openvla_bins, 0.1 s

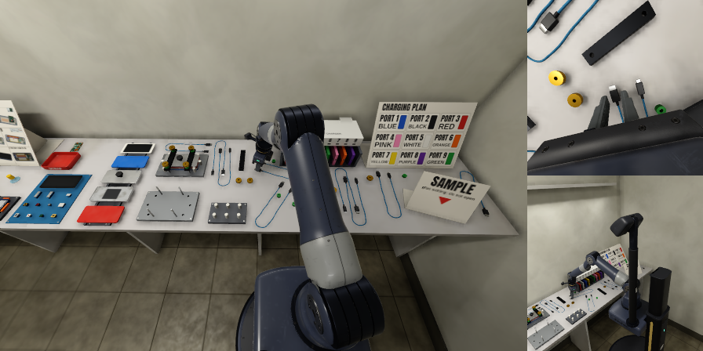R -22 -44 958, -16 56 81, 33 -75 58, 24. Base. Head 0 52. Camera 1541, 0 -61 -79

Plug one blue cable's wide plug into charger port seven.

128 128 128 128 128 128 55 128 128 128 128 128
